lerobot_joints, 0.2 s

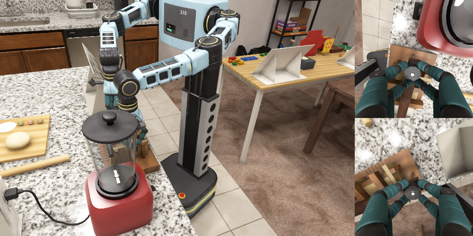R joints 80 -3 -90 53 -98 85 12, 529 42 161, -1 0 -100, -72 -70 1, 16, tips 19 -17 131, 19 15 131, -19 17 131, -19 -18 131. L joints 83 28 -93 48 -90 81 11, 617 258 162, -1 0 -100, 99 -16 -1, 17, tips 19 14 130, 19 -19 131, -19 -9 129, -19 8 129. Torso joints 893. Base. Camera 1023 826 729, -62 -55 -56, -69 73 5
{"right_j1.pos": 79.7, "right_j2.pos": -3.2, "right_j3.pos": -90.0, "right_j4.pos": 52.9, "right_j5.pos": -98.3, "right_j6.pos": 84.6, "right_j7.pos": 12.2, "right_grip.pos": 14, "right_thumb_x.pos": 18.8, "right_thumb_y.pos": -17.1, "right_thumb_z.pos": 130.8, "right_index_x.pos": 18.6, "right_index_y.pos": 15.0, "right_index_z.pos": 130.6, "right_middle_x.pos": -18.6, "right_middle_y.pos": 17.1, "right_middle_z.pos": 131.0, "right_ring_x.pos": -18.6, "right_ring_y.pos": -17.6, "right_ring_z.pos": 130.8, "left_j1.pos": 82.7, "left_j2.pos": 27.5, "left_j3.pos": -93.2, "left_j4.pos": 47.7, "left_j5.pos": -90.3, "left_j6.pos": 81.1, "left_j7.pos": 11.2, "left_grip.pos": 15, "left_thumb_x.pos": 19.2, "left_thumb_y.pos": 14.1, "left_thumb_z.pos": 130.4, "left_index_x.pos": 18.6, "left_index_y.pos": -19.0, "left_index_z.pos": 130.6, "left_middle_x.pos": -18.6, "left_middle_y.pos": -8.7, "left_middle_z.pos": 129.2, "left_ring_x.pos": -18.6, "left_ring_y.pos": 8.0, "left_ring_z.pos": 128.5, "t1.pos": 892.7, "forward.pos": 0.0, "left.pos": 0.0, "turn_left.pos": 0.0}

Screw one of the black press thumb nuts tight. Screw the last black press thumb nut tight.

{"right_j1.pos": 79.7, "right_j2.pos": -3.5, "right_j3.pos": -90.0, "right_j4.pos": 52.4, "right_j5.pos": -98.3, "right_j6.pos": 84.6, "right_j7.pos": 12.1, "right_grip.pos": 26, "right_thumb_x.pos": 18.8, "right_thumb_y.pos": -23.1, "right_thumb_z.pos": 131.3, "right_index_x.pos": 18.6, "right_index_y.pos": 22.1, "right_index_z.pos": 131.5, "right_middle_x.pos": -18.6, "right_middle_y.pos": 21.4, "right_middle_z.pos": 130.9, "right_ring_x.pos": -18.6, "right_ring_y.pos": -22.6, "right_ring_z.pos": 131.3, "left_j1.pos": 82.7, "left_j2.pos": 27.7, "left_j3.pos": -93.2, "left_j4.pos": 47.4, "left_j5.pos": -90.3, "left_j6.pos": 81.2, "left_j7.pos": 11.1, "left_grip.pos": 28, "left_thumb_x.pos": 19.2, "left_thumb_y.pos": 21.5, "left_thumb_z.pos": 130.3, "left_index_x.pos": 18.6, "left_index_y.pos": -27.2, "left_index_z.pos": 130.6, "left_middle_x.pos": -18.6, "left_middle_y.pos": -22.0, "left_middle_z.pos": 130.3, "left_ring_x.pos": -18.6, "left_ring_y.pos": 21.7, "left_ring_z.pos": 130.1, "t1.pos": 892.7, "forward.pos": 0.0, "left.pos": 0.0, "turn_left.pos": 0.0}
